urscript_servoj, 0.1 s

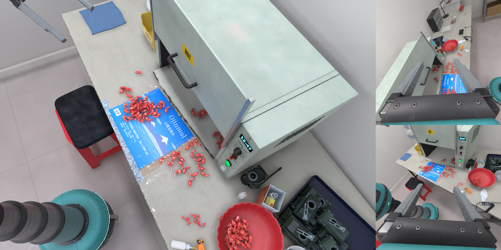R joints 69 47 -35 98 -63 90 -15, 402 -86 1262, -1 80 -60, 93 -21 -29, 80. L joints 118 132 -58 112 -55 90 -45, 179 452 1329, 86 -23 -46, -41 -84 -34, 80. Torso joints 340. Camera 507 121 1699, -6 41 -91, 96 28 6
servoj([1.2097, 0.8176, -0.6092, 1.7041, -1.1013, 1.5722, -0.2642]) # right
rq_move(0) # right
servoj([2.0532, 2.2981, -1.0175, 1.9518, -0.9584, 1.5664, -0.7802]) # left
rq_move(0) # left
set_torso([0.340])

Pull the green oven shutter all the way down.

servoj([1.2044, 0.8192, -0.6093, 1.7064, -1.1022, 1.5697, -0.2671]) # right
servoj([2.0562, 2.3026, -1.0236, 1.9554, -0.9595, 1.5644, -0.7838]) # left
